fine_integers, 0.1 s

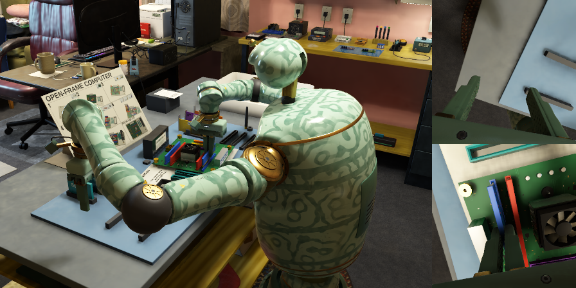R 418 -112 897, 0 0 -100, 99 17 0, 5. L 442 421 1003, 0 0 -100, 17 -99 0, 63. Base. Camera -240 1085 1595, 42 -80 -44, -88 -47 2
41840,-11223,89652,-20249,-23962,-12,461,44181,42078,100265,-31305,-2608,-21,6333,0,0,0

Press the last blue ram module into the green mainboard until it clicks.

41821,-11204,89490,-20260,-23967,0,0,44182,42078,100257,-31306,-2609,-23,6332,19,3,-1
